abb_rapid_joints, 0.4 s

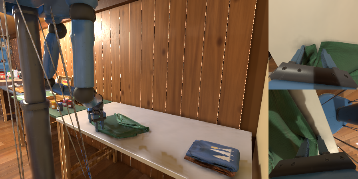R joints -52 -13 91 -1 -77 -33, 244 -13 14, 3 0 -100, -100 9 -3, 30. L joints -11 -20 97 0 -75 -84, 293 176 14, 2 0 -100, 100 -9 2, 56. Torso joints 837. Base. Camera -226 -932 482, 64 74 -17, 76 -65 0
T_ROB_R: MoveAbsJ [-52.2,-13.1,91.2,-1.3,-77.4,-32.5], vmax, fine, tool0;
T_ROB_R: g_MoveTo 30.4;
T_ROB_L: MoveAbsJ [-10.5,-20.0,96.6,-0.1,-75.2,-84.4], vmax, fine, tool0;
T_ROB_L: g_MoveTo 56.3;
Set_torso [836.5];
Set_base [0.0,0.0,0.0];

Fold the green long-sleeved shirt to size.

T_ROB_R: MoveAbsJ [-51.6,-12.6,90.4,-1.3,-76.9,-33.1], vmax, fine, tool0;
T_ROB_R: g_MoveTo 23.5;
T_ROB_L: MoveAbsJ [-10.1,-18.7,94.9,0.0,-74.7,-84.9], vmax, fine, tool0;
T_ROB_L: g_MoveTo 42.2;
Set_base [0.0,-0.1,0.0];
